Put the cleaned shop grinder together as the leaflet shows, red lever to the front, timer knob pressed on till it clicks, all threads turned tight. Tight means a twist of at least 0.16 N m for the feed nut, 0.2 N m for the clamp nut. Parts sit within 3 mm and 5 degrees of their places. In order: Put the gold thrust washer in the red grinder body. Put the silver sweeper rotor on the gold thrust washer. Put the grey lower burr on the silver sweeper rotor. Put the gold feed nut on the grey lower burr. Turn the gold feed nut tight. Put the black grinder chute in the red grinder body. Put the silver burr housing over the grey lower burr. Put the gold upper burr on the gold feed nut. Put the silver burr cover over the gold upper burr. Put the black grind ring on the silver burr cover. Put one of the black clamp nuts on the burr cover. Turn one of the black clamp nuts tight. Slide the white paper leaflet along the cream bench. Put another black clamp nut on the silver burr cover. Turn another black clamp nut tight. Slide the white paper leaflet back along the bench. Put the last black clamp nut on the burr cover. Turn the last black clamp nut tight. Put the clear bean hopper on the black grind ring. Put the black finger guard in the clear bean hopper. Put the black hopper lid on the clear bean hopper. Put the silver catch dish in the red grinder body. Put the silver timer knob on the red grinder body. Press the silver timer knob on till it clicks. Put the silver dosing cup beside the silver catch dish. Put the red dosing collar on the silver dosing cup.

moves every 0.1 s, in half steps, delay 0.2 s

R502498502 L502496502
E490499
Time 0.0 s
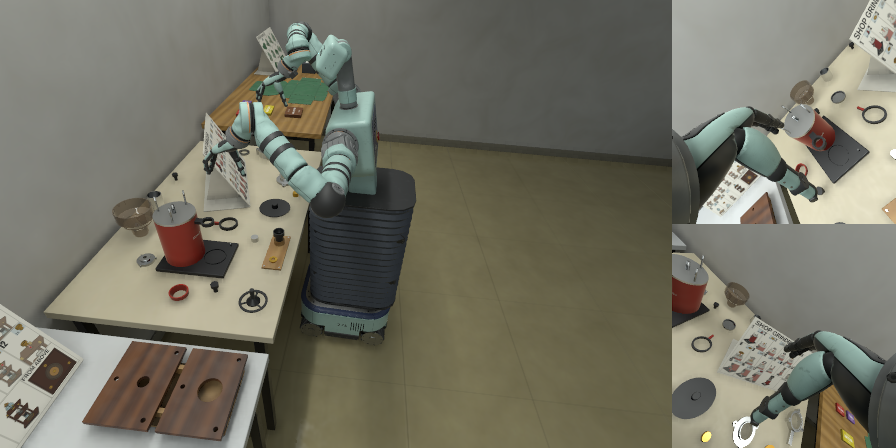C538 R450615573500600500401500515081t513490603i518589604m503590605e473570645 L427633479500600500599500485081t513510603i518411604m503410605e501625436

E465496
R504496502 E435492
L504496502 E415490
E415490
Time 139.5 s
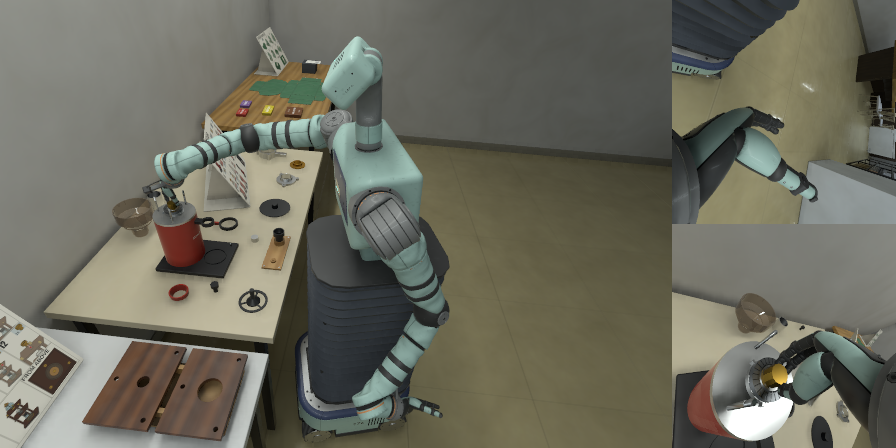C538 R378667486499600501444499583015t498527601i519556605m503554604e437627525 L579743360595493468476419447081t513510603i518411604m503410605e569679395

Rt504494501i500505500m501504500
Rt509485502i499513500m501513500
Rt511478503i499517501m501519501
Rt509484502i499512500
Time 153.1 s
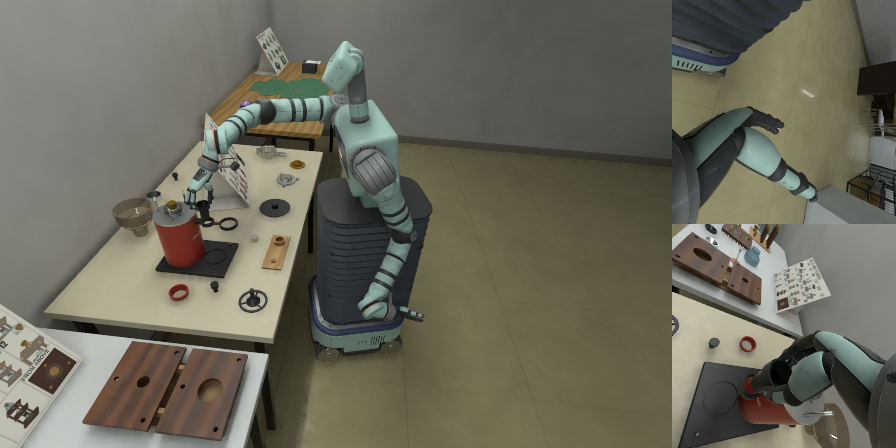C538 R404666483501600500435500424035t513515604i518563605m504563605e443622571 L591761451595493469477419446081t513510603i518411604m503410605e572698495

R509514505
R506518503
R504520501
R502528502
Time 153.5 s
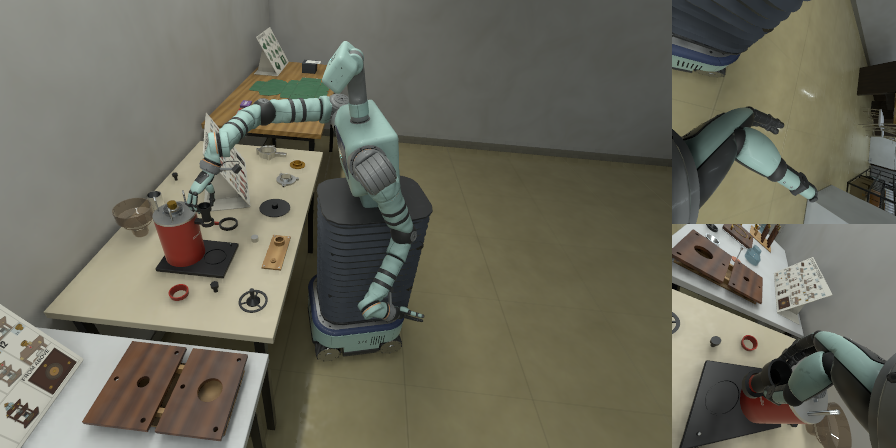C538 R404669483500600500435500424035t513515604i518563605m504563605e442623571 L591761451595493469476419446081t513510603i518411604m503410605e572698495

R502534502
R502532504
R502528504
R502514502
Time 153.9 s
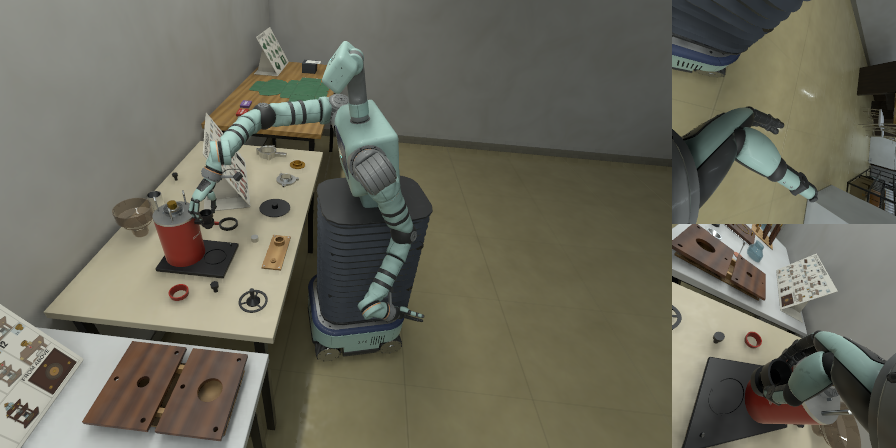C538 R405676483500600500435500424035t513515604i518563605m504563605e442627571 L591761451595493469476419446081t513510603i518411604m503410605e572698495

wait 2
Rt501512498i499492499m500495499
Rt500504500i500497500m500498500
Rt500499500i500501500m500501500
Rt500499500i500501500m500501500
Rt500498500i500502500m500502500
Rt500498500i500502500m500503500
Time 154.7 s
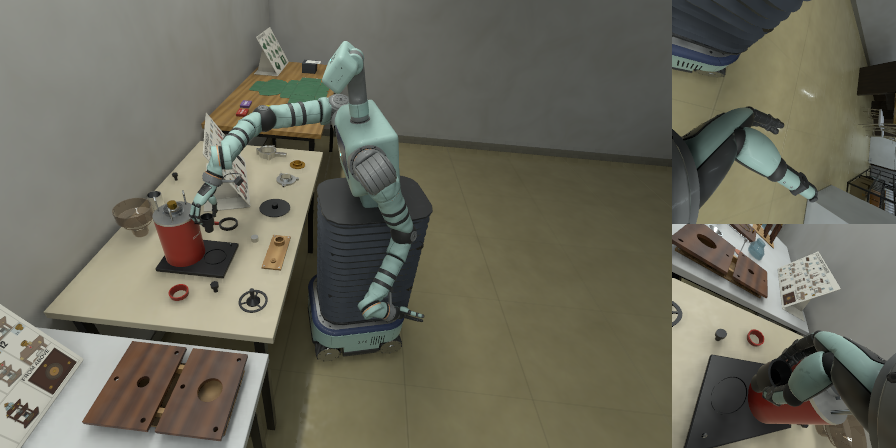C538 R405678483500600500435500424039t512513604i518565605m503565605e442629571 L591761451595493469476419446081t513510603i518411604m503410605e572698495

Rt500494500i500506500m500506500
Rt500493500i500507500m500507500
hold
hold
hold
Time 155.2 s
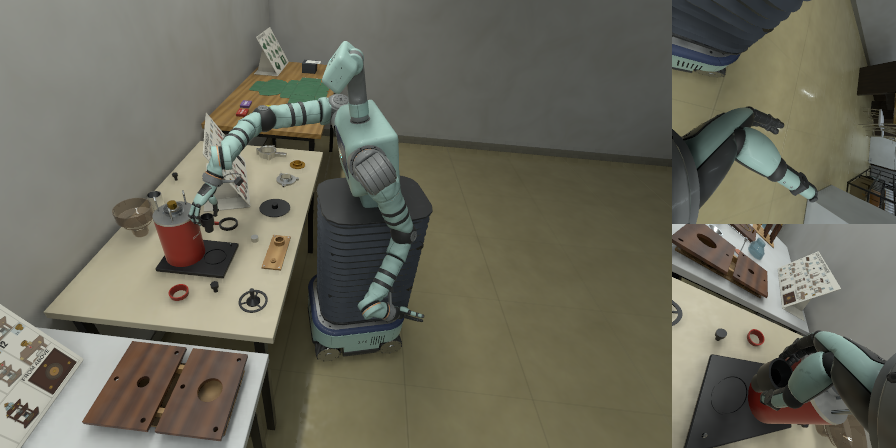C538 R405679483500600500435500424052t512507604i518571606m503571605e442629571 L591761451595493469476419446081t513510603i518411604m503410605e572698495

hold
R502494504
R502470504
R501448512
R510456545500504500500e486464548
R516476583500510500500
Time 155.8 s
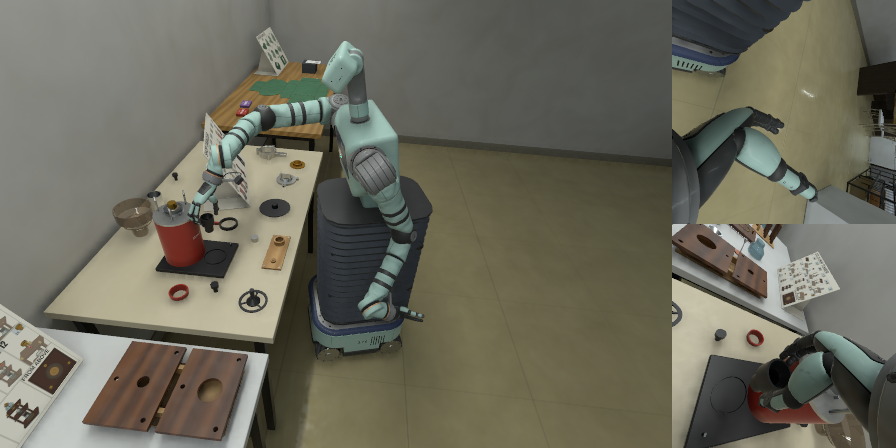C538 R405675483500600500435500424054t512506604i518572605m503572605e442626572 L591761451595493469476419446081t513510603i518411604m503410605e572698495

R519492602502512498500
R519504606501512496500
R521508606503512496500
R523510604503512496500
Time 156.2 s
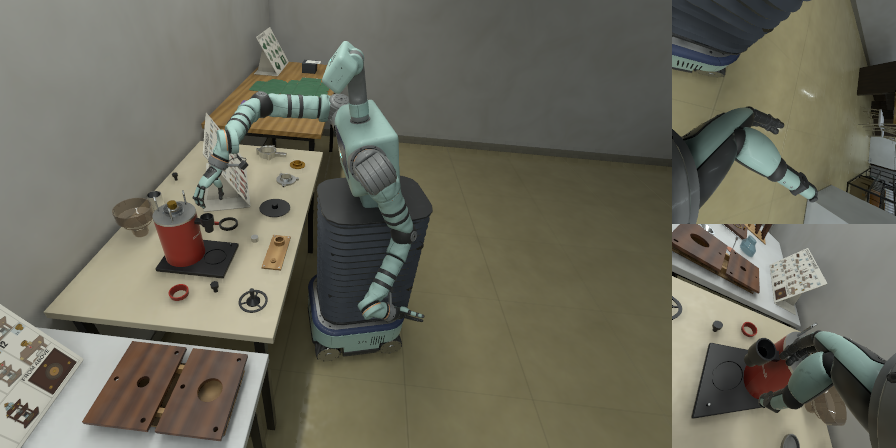C538 R408671501500600500429500429054t512506604i518572605m503572605e438620593 L591761452595493469476419447081t513510603i518411604m503410605e572698495

R523512604503512496500
R523514606503514496500
R521514606503514496500
R521514604503514496500
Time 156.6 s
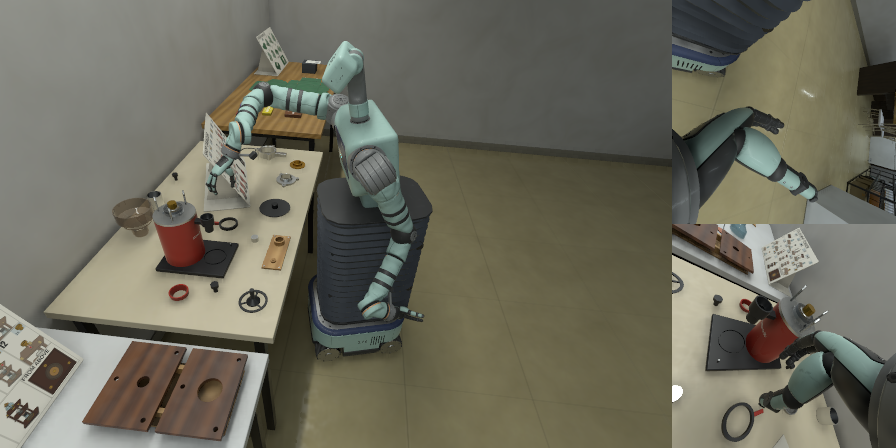C538 R412673524502600501423502436054t512506604i518572605m503572605e439618615 L591761451595493469476419446081t513510603i518411604m503410605e572698495

R521516604503514496500
R519516604503516496500e538490580
R517516605503516496500
R515516605503516496500
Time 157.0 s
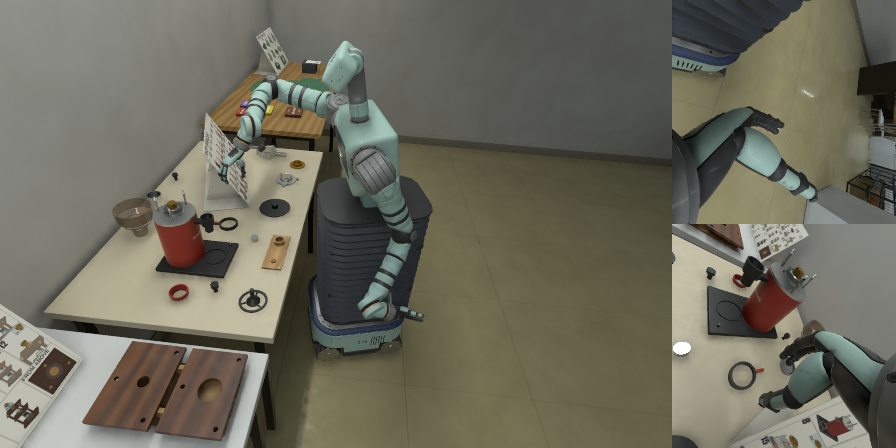C538 R416677547504600502416505445054t512506604i518572605m503572605e446617634 L591761452595493469476419447081t513510603i518411604m503410605e572698495

R515520605503518496500
R513520603503518496500
R511520603503518496500
R509520604503518496500
